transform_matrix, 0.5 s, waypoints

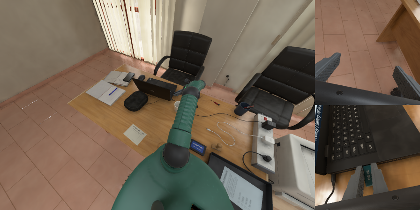R 293 -758 23, 69 9 -72, 13 -99 1, 17. L 331 499 193, 63 -42 -66, -42 -89 17, 110. Base. Head -58 53. Camera 69 -65 772, 32 -51 -80, -85 -53 0
right matrix: 0.709 0.131 0.693 0.293 0.098 -0.991 0.087 -0.758 0.699 0.006 -0.715 0.023; gripper: 0.017
left matrix: 0.657 -0.418 0.627 0.331 -0.172 -0.893 -0.416 0.499 0.734 0.165 -0.659 0.193; gripper: 0.110
base: 0.000 0.000 0.000
head: -1.013 0.919

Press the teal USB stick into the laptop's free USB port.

right matrix: 0.700 0.132 0.701 0.298 0.098 -0.991 0.089 -0.757 0.707 0.007 -0.707 0.023; gripper: 0.000
left matrix: 0.658 -0.418 0.627 0.332 -0.172 -0.893 -0.416 0.499 0.734 0.166 -0.659 0.193
